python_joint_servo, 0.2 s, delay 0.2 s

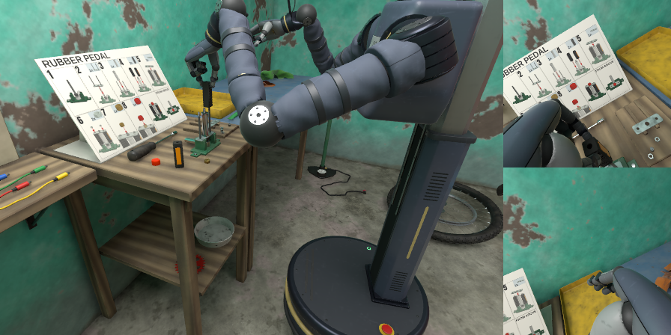R joints 28 52 0 139 35 -90 103, 512 -286 1089, 65 50 -57, 64 -76 7, 96, tips 15 -12 123, 21 106 124, 4 106 125, -13 107 122, -28 104 102. L joints 61 19 -40 105 42 -99 45, 568 45 1000, -3 -18 -98, -98 20 -1, 9, tips 15 -29 124, 15 -63 125, 7 -45 63, -10 -42 56, -22 -42 51. Torso joints 630. Base. Camera 271 870 1190, 16 -86 -48, -98 -20 3
right.servo_j([0.482, 0.914, -0.007, 2.433, 0.619, -1.571, 1.795])
right.gripper.move(0.096)
right.move_thumb(0.015, -0.012, 0.123)
right.move_index(0.021, 0.106, 0.124)
right.move_middle(0.004, 0.106, 0.125)
right.move_ring(-0.013, 0.107, 0.122)
right.move_little(-0.028, 0.104, 0.102)
left.servo_j([1.056, 0.326, -0.694, 1.828, 0.736, -1.734, 0.785])
left.gripper.move(0.009)
left.move_thumb(0.015, -0.029, 0.124)
left.move_index(0.015, -0.063, 0.125)
left.move_middle(0.007, -0.045, 0.063)
left.move_ring(-0.010, -0.042, 0.056)
left.move_little(-0.022, -0.042, 0.051)
torso.move(0.630)
base.move(0.000, 0.000, 0.000)

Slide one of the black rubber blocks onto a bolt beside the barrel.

right.servo_j([0.484, 0.913, -0.011, 2.430, 0.617, -1.570, 1.794])
left.servo_j([1.040, 0.329, -0.700, 1.826, 0.727, -1.717, 0.782])
left.gripper.move(0.000)
left.move_thumb(0.016, -0.039, 0.121)
left.move_index(0.016, -0.053, 0.122)
left.move_ring(-0.011, -0.042, 0.056)
